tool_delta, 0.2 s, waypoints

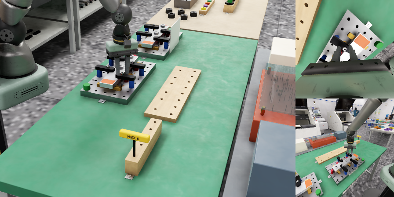R -80 639 1319, 1 100 0, -93 0 -37, 25. Base. Camera 1547, 1 50 87, 100 -3 0

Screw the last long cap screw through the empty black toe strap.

R500500500499500444500 B500500500
